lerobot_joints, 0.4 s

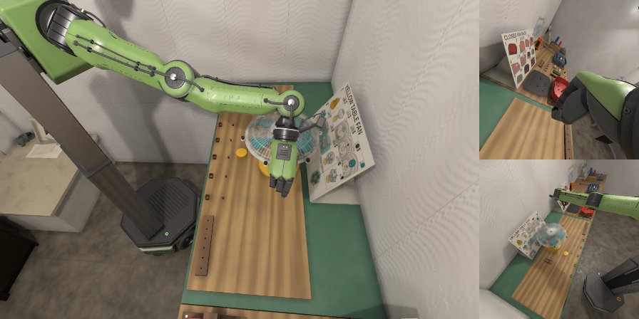R joints 37 68 23 -90 93, 179 -820 313, -17 -9 -98, -86 -48 20, 0, tips 16 36 124, 17 57 126, 6 45 63, -10 43 56. Torso joints 904. Base. Camera -119 -984 887, 41 45 -79, 67 -74 -7
{"j1.pos": 36.7, "j2.pos": 68.4, "j3.pos": 22.9, "j4.pos": -90.0, "j5.pos": 92.9, "grip.pos": 0, "thumb_x.pos": 16.1, "thumb_y.pos": 35.5, "thumb_z.pos": 124.4, "index_x.pos": 16.8, "index_y.pos": 56.9, "index_z.pos": 125.9, "middle_x.pos": 6.4, "middle_y.pos": 44.5, "middle_z.pos": 62.9, "ring_x.pos": -10.0, "ring_y.pos": 43.4, "ring_z.pos": 56.0, "t1.pos": 904.3, "forward.pos": 0.0, "left.pos": 0.0, "turn_left.pos": 0.0}

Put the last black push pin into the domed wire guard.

{"j1.pos": 45.3, "j2.pos": 70.6, "j3.pos": 20.8, "j4.pos": -95.4, "j5.pos": 96.3, "grip.pos": 0, "thumb_x.pos": 18.4, "thumb_y.pos": 53.2, "thumb_z.pos": 118.1, "index_x.pos": 19.6, "index_y.pos": 39.5, "index_z.pos": 118.9, "middle_x.pos": 6.4, "middle_y.pos": 44.6, "middle_z.pos": 62.9, "ring_x.pos": -9.9, "ring_y.pos": 43.0, "ring_z.pos": 56.0, "t1.pos": 904.3, "forward.pos": -0.1, "left.pos": 0.0, "turn_left.pos": 0.0}
